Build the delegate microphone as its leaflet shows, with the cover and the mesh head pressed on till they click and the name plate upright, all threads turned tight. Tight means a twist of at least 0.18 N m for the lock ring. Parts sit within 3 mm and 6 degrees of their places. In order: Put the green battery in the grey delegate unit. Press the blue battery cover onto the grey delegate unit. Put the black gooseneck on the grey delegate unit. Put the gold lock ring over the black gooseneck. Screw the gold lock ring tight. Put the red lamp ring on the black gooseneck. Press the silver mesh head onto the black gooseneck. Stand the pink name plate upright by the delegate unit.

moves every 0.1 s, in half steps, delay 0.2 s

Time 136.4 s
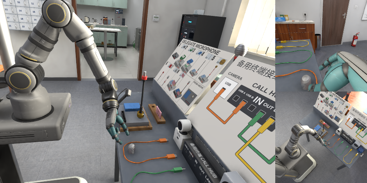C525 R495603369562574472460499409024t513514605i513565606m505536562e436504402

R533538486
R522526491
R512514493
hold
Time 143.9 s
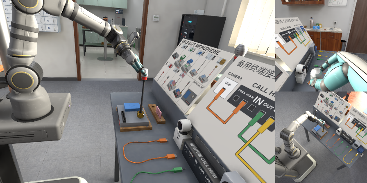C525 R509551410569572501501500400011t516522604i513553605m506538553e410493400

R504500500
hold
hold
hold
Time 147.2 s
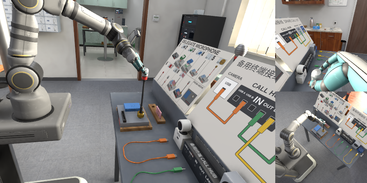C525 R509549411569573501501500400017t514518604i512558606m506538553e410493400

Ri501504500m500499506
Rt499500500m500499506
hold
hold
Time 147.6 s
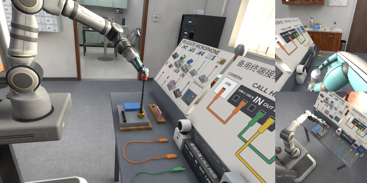C525 R509549411568573501501500400025t514513604i513566606m506536560e410493400

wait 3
R498498500m500500501
R488496499
R472494499
R456492498
R444492499
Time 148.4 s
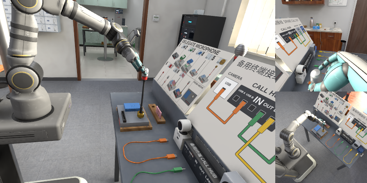C525 R508549411569573501501500400025t513514604i513566606m506536563e409493400

R446492499
R456494498
R472496497
hold
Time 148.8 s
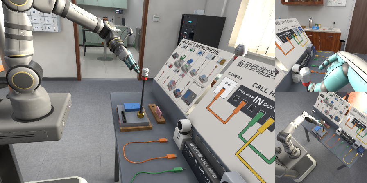C525 R500548411569573501501500400025t513514604i513566606m506536563e402492397

R496498498
hold
hold
hold
Rt500497500i500504500m499500504
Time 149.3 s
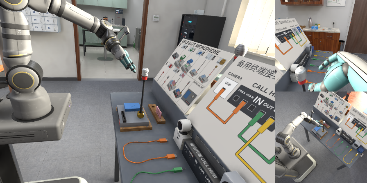C525 R498547411569573501501500400025t513514604i513566606m506536563e400492397

Rt500489501i502512501m499506521
Rt500481500i504517500m499526537
Rt500480499i505517499m501545536
Rt500486498i503510498m502544522
Ri503506498m500529505
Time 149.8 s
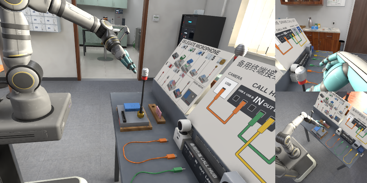C525 R498547411568573501501500400061t513497605i517583606m505557599e400492397

Rm500515500
hold
R502502500t500503501i500493501m500495500
R506506504494494504500t500509501i500487501m500488500
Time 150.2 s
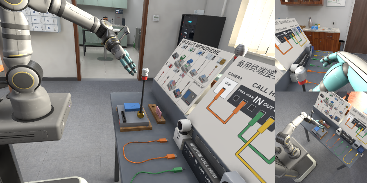C525 R498547411568573501501500400081t513490603i520589604m506588605e400492397

R510514508489488511500t500511501i500485501m500488500
R511524515479476517500t500512500i500487500m500488500
R503534526471468523500t500510500i500487500m500488500
R486544537463460530500t500511500i500488500m500488500
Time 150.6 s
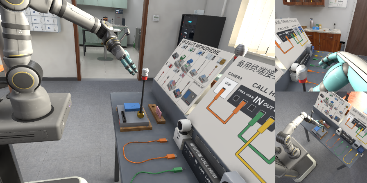C525 R499549411566575501506496400060t513501605i520573605m505575605e402492397

R468550548458454534500t500512500i500489500m500488500
R463556554454450536500t500511500i500495500m500495500
R473560557452448538500t500510500i500496500m500495500
R505564556452448538500t500502500
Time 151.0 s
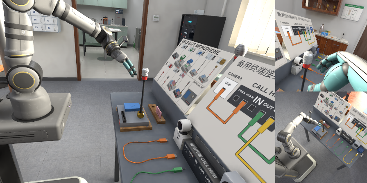C525 R495556418553585497529479407034t513514605i520560605m505561605e403492399

R539568552452448540500t501510498i499492499m500491498
R576572544452448540500t500501500i500499500m500499500
R600574537452446538500t500511498i499495499m500496499
R604572531452446538500t499499501i500503501m500502501
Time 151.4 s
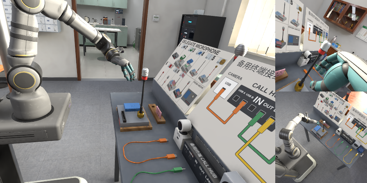C525 R497566426537592487558466426020t513522604i520555605m505555604e412494404

R597568525454446538500
R581562522454446538500t500496501
R571558521454446538500m500501500
R569554519452446538500m500501500
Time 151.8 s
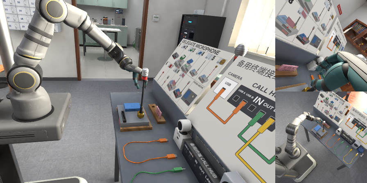C525 R511577430523593472582466454022t513522605i520557606m505557605e427500410

R571552519452446536500
R571552519452446536500
R569552519454448536500
R561552521458452534500
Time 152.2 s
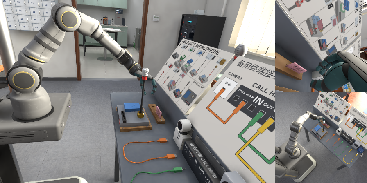C525 R521585432515587454596476486024t513521605i520557606m506558605e437507413

R551548520461458530500
R537540518469466524500
R525530515477474519500
R517520511485482513500
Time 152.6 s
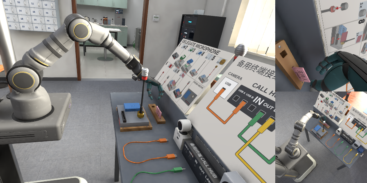C525 R529592435513578439599493512024t513521605i520557606m506558605e445516416

R510512506490488508500
hold
R502502500498496502500
hold
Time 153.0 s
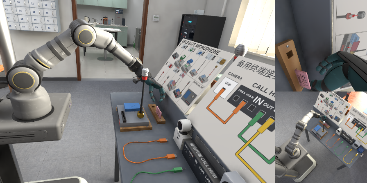C525 R532595436513574435598500520024t513521605i520557606m506558605e447519417

hold
hold
R503510488t500502500i500497500m500497500
R505522478t500507498i500495499m500497499
R508534466t500502500i500498500m500498500
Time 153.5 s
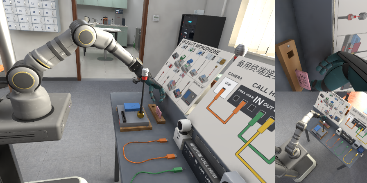C525 R532595436514574435598500521023t513522605i520557606m506557605e447519417

R510538459m500499500
R510538459
R508538462
R506534468
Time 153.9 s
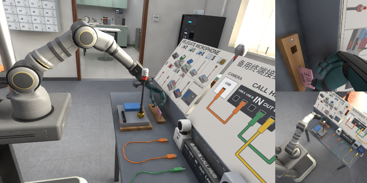C525 R533600431514574434598500521018t513524605i520555606m505555605e448520416

R507528474
hold
hold
hold
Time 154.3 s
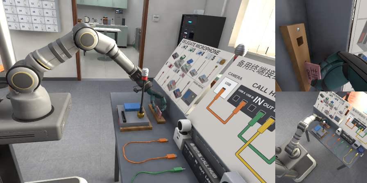C525 R534605427514574435598500521019t513524605i520555606m505555605e450521415

hold
R500500498
hold
Rt500504499i500495499m500498500
Rt500506499i500493499m500495500
Rt500505500
Rt500504500i500495500m500495500
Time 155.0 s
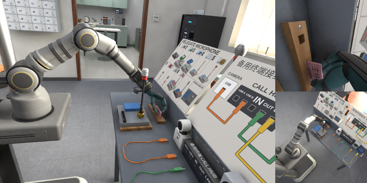C525 R534605426514574435598500521015t513525604i520552605m505554605e450521415

Rt500503500i500496500m500495500
Rt500504500i500496500m500495500
Rt500504500i500495500m500495500
Rt500502500i500498500m500495500
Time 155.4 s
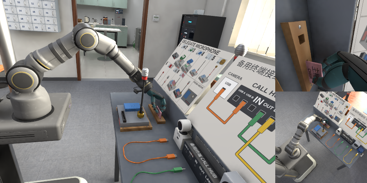C525 R534605426514574435598500521004t513530604i520546605m506547605e450521415

Rt500503499m500499499
Rt501508497i499497498m499498498
R500498498t501511495i499496497m499497497
R500484498t501510496i499496498
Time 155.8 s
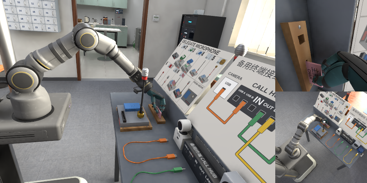C525 R534605427514574435598500521001t513531605i520545606m506545605e450521415

R496468500t501510497i499494498m500495498
R482444501
R462428502502500500500
R430422501i498494498
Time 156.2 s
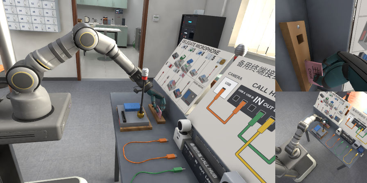C525 R534603427514574435598500521000t513532604i520545605m505545605e449519414

R402426501502500500500
R374434500504500500500
R360444497504500502500
R361464477506502504500
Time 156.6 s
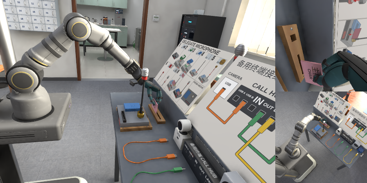C525 R524592427514575436598500521000t513532604i520544605m506545605e438508411

R374484452508502504500
R400502419512502505500
R423512394514502505500
R437518399514502505500
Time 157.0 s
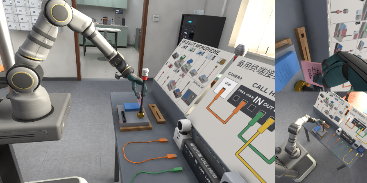C525 R504586424514577438598499522000t513532604i520544605m506545605e423498406

R446520419512502503500
R458520450
R471518471
R485514487
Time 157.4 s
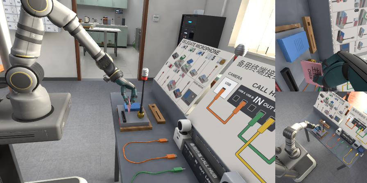C525 R494589410513582444598499521000t513532604i520544605m506545605e414494400

R494508494
R498504496500500502500
hold
hold
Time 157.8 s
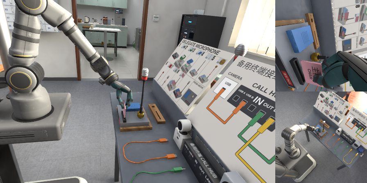C525 R491591408512582445598500521000t513532604i520544605m506545605e413494400

hold
hold
R502500500502500498500
R502502498502498496500
R502504498504498494500
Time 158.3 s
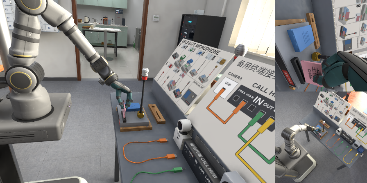C525 R491591408512583445598500521000t513532604i520544605m506545605e413494400

R502508496504498494500
R502508496
R502510496
R500510496
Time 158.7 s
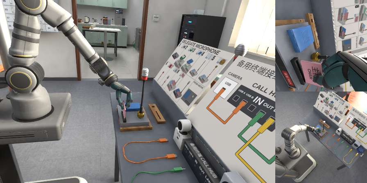C525 R491592408514583446598497522000t513532604i520544605m506545605e413494400

R500512496500500498500
R500512498494500498500
R500514502488500497500
R500514506484500497500
